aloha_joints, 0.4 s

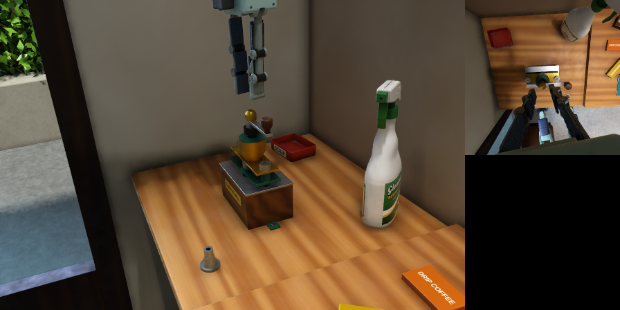R joints -26 27 -26 86 12 70 172, 544 63 246, -1 0 -100, 10 -99 0, 34. Torso joints 241. Base. Camera 195 -597 466, 38 82 -43, 89 -45 -7
[-0.452, 0.468, -0.458, 1.509, 0.211, 1.225, 3.002, 0.25, 0.241, 0.000, 0.000, 0.000]

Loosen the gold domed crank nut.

[-0.481, 0.486, -0.490, 1.542, 0.230, 1.179, 3.007, 0.25, 0.240, 0.000, 0.000, 0.000]
